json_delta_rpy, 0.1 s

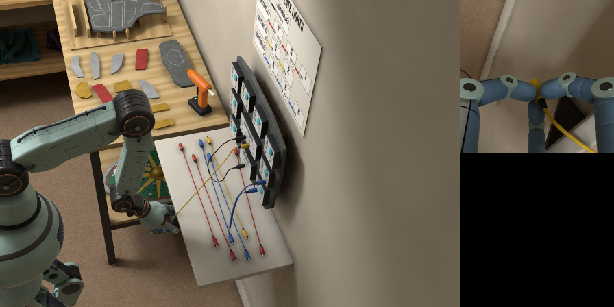R 442 -21 733, 62 -8 -78, 78 -4 63, 8, tips 0 -10 131, 11 6 132, -12 6 131. Base. Camera 168 -1186 2425, 24 63 -74, 95 -31 5

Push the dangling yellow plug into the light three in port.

{"arm": {"position": {"x": -5.1, "y": 0.6, "z": 12.1}, "grip": 0.00}}
